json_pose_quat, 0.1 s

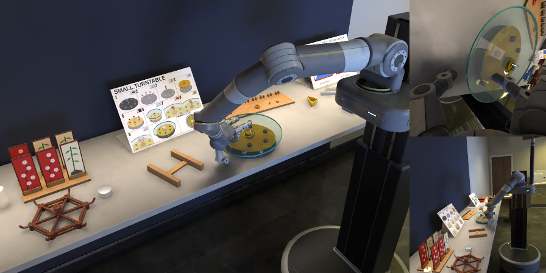R 416 -359 68, -56 -29 -77, -69 -35 63, 78, tips 0 -59 176, 30 125 157, 0 43 173, -30 125 157. Base. Camera 1101 822 972, -36 -77 -53, -89 45 -4
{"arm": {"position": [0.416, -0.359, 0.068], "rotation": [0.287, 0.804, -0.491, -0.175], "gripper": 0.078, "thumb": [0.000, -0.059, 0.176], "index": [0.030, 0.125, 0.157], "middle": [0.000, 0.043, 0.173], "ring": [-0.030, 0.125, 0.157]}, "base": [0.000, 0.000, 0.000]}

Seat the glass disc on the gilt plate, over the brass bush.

{"arm": {"position": [0.418, -0.358, 0.059], "rotation": [0.310, 0.795, -0.485, -0.190], "gripper": 0.066, "thumb": [0.000, -0.050, 0.176], "index": [0.030, 0.124, 0.156], "middle": [0.000, 0.039, 0.166]}}
